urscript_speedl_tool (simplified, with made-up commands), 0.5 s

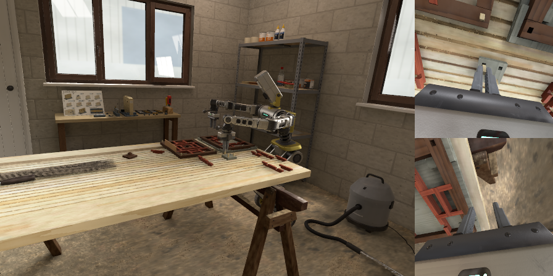R 73 469 2189, -1 100 0, -51 0 86, 40. L 149 506 1652, 0 100 0, 86 0 51, 7. Base. Camera 1312, 1 25 97, 100 -6 0

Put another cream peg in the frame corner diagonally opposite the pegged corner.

right: speedl(in_tool([0.000, 0.000, 0.000, 0.00, 0.00, 0.00]), a=5)
right: rq_move(162)
left: speedl(in_tool([0.131, 0.091, -0.064, 0.00, 0.00, 0.00]), a=5)
left: rq_move(254)
set_base([0.000, 0.000, 0.000])
